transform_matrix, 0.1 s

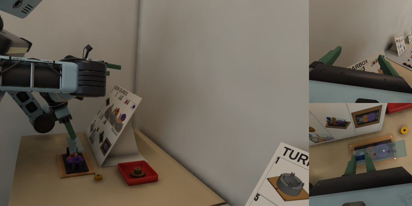R 346 89 104, 37 5 -93, 13 -99 0, 25. L 516 264 348, 84 -53 -6, -54 -83 -18, 110. Base. Camera 367 -894 428, 29 94 -19, 96 -28 7
right matrix: 0.920 0.133 0.369 0.346 0.124 -0.991 0.050 0.089 0.373 0.000 -0.928 0.104; gripper: 0.025
left matrix: -0.045 -0.536 0.843 0.516 -0.184 -0.825 -0.534 0.264 0.982 -0.179 -0.062 0.348; gripper: 0.110
base: 0.000 0.000 0.000

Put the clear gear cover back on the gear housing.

right matrix: 0.919 0.135 0.371 0.346 0.125 -0.991 0.053 0.091 0.374 -0.003 -0.927 0.094; gripper: 0.019
left matrix: -0.045 -0.536 0.843 0.516 -0.184 -0.825 -0.534 0.264 0.982 -0.180 -0.061 0.348
